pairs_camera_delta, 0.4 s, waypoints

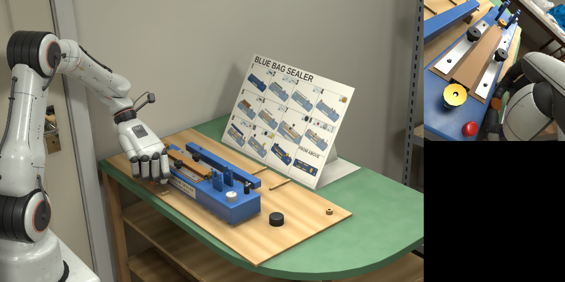R -164 121 1907, 7 90 43, 60 31 -74, 8, tips 24 44 154, 25 86 157, 9 62 92, -14 59 81, -31 59 74. Base. Camera 960, -5 -90 -44

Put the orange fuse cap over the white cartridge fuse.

position x=+13 y=-49 z=-36 rotation rx=+0.2 ry=+1.9 rz=+0.9 grip=-8 thumb thumb_x=+1 thumb_y=+4 thumb_z=-2 index index_x=+1 index_y=-5 index_z=-2 middle middle_x=+0 middle_y=+0 middle_z=-2 ring ring_x=-1 ring_y=+1 ring_z=-1 little little_x=+0 little_y=+0 little_z=-1 | base forward=+0 left=+0 turn_left=+0.0
